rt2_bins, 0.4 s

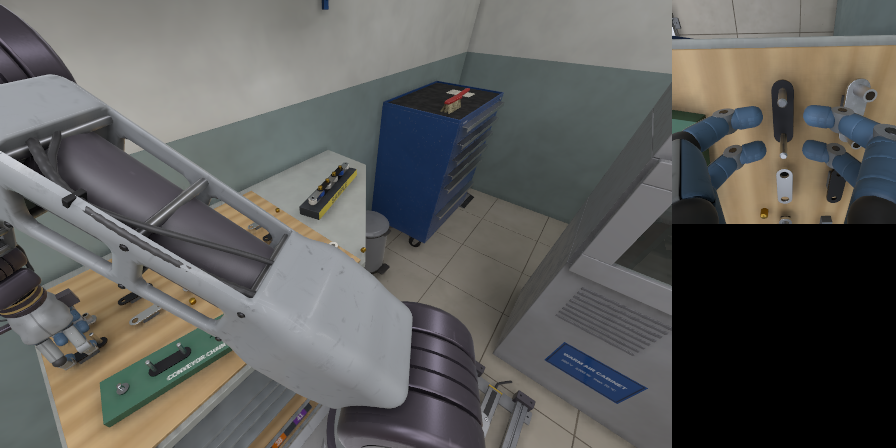R 816 282 50, 0 0 -100, 100 1 0, 34, tips 18 -25 131, 18 25 130, -18 25 131, -18 -25 131. Base. Camera 242 127 604, 51 -57 -65, -74 -67 0

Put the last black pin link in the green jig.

0 128 128 107 128 128 126 211 128 134 128 128 124 128 128 124 128 128 132 128 128 128 128
